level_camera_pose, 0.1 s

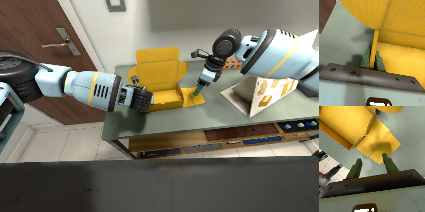R 186 372 360, -14 99 2, 47 5 88, 60. L -102 445 359, -19 74 64, 98 11 15, 14. Base. Head -1 55. Camera 469, 0 82 57, 100 0 0
R546593340486599502547505588060 L475611340481574564598511515014 B500500500 E500500

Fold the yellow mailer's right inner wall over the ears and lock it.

R551594340488599502572507569060 L474615341477571566597515518010
